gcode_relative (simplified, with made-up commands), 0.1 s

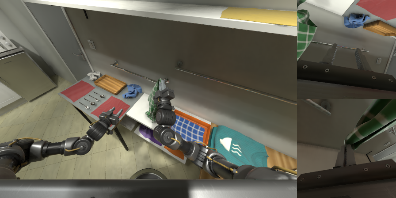R 572 -76 441, 98 2 18, 14 60 -79, 3. L 529 219 234, 91 -24 -34, 26 97 0, 50. Base. Head 0 49. Camera 128 1 808, 66 0 -75, 0 -100 0

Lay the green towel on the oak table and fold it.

T1 G91 G1 X-0.8 Y1.7 Z8.8 A-3.6 B-0.5 C-0.6 S5.2
